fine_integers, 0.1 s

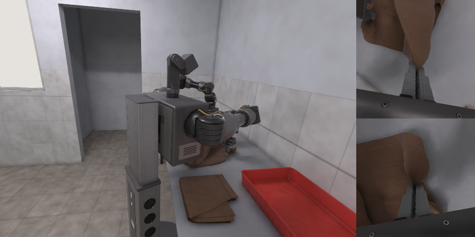R 573 54 38, 24 4 -97, 18 -98 0, 4. L 590 259 197, 13 -15 -98, -16 97 -17, 4. Base. Camera -361 -717 638, 50 81 -30, 85 -52 4
57256,5437,3817,-30858,-2723,-3783,384,59025,25950,19650,-2593,30007,-2475,357,0,0,0

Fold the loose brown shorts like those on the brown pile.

56368,6683,3097,-30851,-2730,-3775,368,59023,25953,19671,-2590,30008,-2489,267,-9,0,0
